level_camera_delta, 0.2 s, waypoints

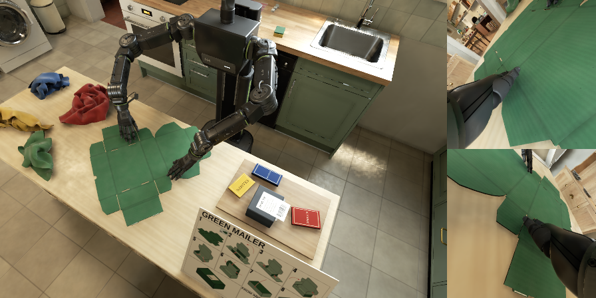R -430 949 807, -7 99 14, 30 16 -94, 28, tips 46 87 63, 23 122 79, 1 134 78, -16 123 80, -34 103 72. L -118 950 572, 11 99 5, 91 -12 39, 27, tips 47 -88 62, 22 -121 81, 8 -133 81, -16 -121 82, -34 -104 70. Base. Camera 1769, 4 81 59, 100 -5 0

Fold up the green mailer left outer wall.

R527509530510486501485t500500500i500496505m507484517r503495506l500500500 L483508488500493497485t500500500i500500501m491510511r500499498l500500500 B500500500
